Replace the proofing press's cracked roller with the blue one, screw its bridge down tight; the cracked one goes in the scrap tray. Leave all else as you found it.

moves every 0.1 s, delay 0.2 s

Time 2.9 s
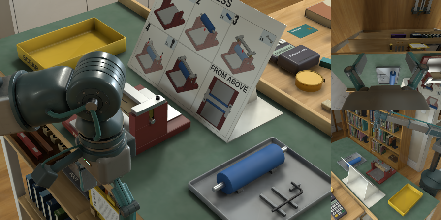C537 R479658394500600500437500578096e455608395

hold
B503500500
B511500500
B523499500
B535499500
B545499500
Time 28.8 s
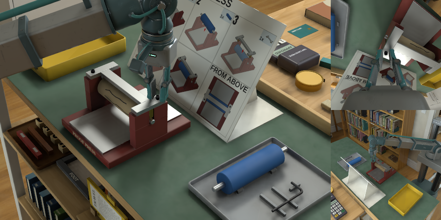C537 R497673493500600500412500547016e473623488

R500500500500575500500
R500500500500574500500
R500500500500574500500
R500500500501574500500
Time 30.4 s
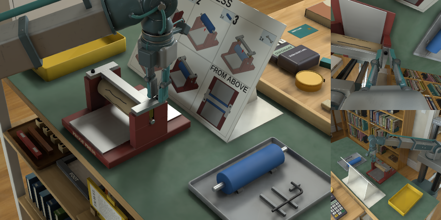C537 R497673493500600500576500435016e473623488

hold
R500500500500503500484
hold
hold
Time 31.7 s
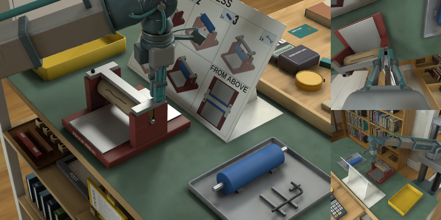C537 R497673493500600500544500410008e473623488

R500500500500426500500
R500500500500425500500
R500500500500425500500
R500500500500425500500
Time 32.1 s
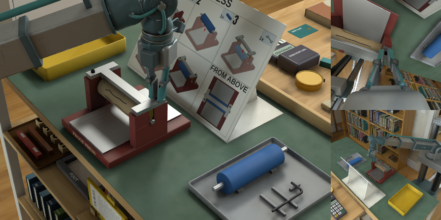C537 R497673493500600500594500465008e473623488

R500500500500426500500
R500500500500426500500
R500500500500426500500
R500500500500425500500
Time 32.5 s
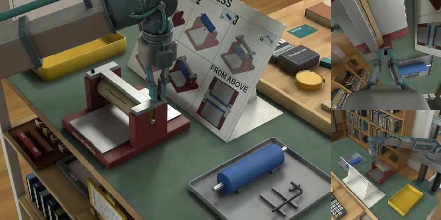C537 R497673493500600500589500546008e474623488

R500500500500425500500
R500500500500425500500
R500500500500425500500
R500500500500425500500
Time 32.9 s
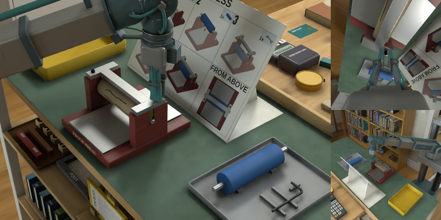C537 R497673493500600500525500597008e474623488

R500500500500425500500
R500500500500426500500
R500500500500426500500
R500500500500426500500
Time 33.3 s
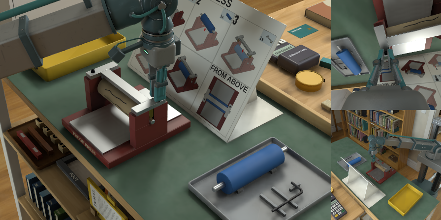C537 R497673493500600500445500583008e474623488

R500500500500425500500
R500500500500425500500
R500500500500425500500
R500500500500425500500
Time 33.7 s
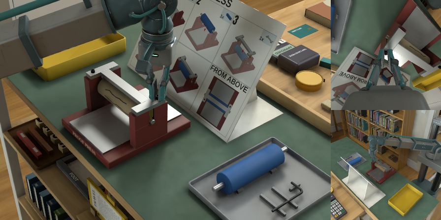C537 R497673493500600500401500515008e473623488

R500500500500425500500
R500500500500426500500
R500500500500426500500
R500500500500429500500
